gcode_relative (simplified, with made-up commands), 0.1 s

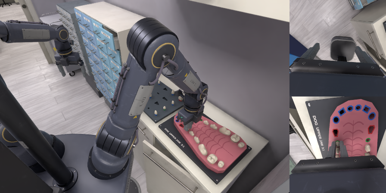R 237 -471 834, -1 0 -100, 67 -74 0, 12. L 456 134 955, 0 0 -100, 0 -100 0, 110. Base. Camera -257 -352 1454, 74 11 -66, 11 -99 -4

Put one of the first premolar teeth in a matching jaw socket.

T1 G91 G1 X0.1 Y0.5 Z-2.2 A0.0 B0.0 C0.0 S0.4
